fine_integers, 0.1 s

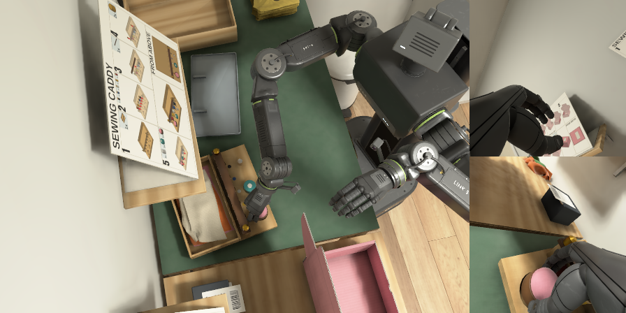R 587 78 44, 0 0 -100, 92 40 0, 43, tips 13 9 104, 20 65 106, 5 65 105, -9 36 47, -18 35 42. L 492 242 490, 84 4 -54, -54 -3 -84, 26, tips 13 -20 104, 18 -59 105, 4 -59 105, -11 -60 102, -23 -61 92. Base. Camera 776 379 1458, -14 -33 -93, -87 49 -4
58652,7800,4445,-17163,-26311,89,4296,1298,929,10444,2002,6452,10553,537,6518,10521,-882,3588,4667,-1832,3493,4233,49175,24172,49031,-16537,15717,-8588,2616,1280,-2025,10439,1786,-5869,10520,357,-5931,10524,-1068,-5966,10241,-2310,-6075,9210,0,0,0

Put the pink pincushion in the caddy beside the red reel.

58627,7829,4025,-17163,-26309,82,2799,1399,2732,10166,1906,5537,10424,521,5598,10309,-853,3566,4683,-1798,3492,4231,49171,24162,49035,-16522,15718,-8575,2593,1291,-2003,10442,1783,-5821,10536,355,-5925,10528,-1072,-5905,10166,-2304,-6060,9209,-7,-6,-1
